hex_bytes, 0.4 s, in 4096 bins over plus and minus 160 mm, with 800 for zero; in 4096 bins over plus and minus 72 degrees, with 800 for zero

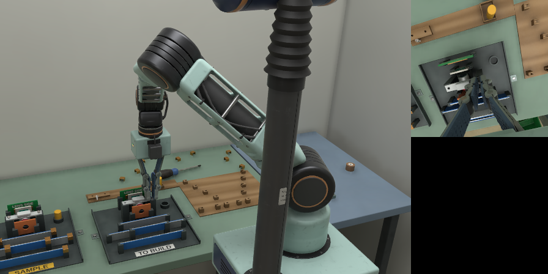R -129 724 1170, -1 100 0, 93 1 37, 7. Base. Camera 803, 1 43 90, 100 -3 0

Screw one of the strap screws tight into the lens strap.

8008008008008007FCE07800800800
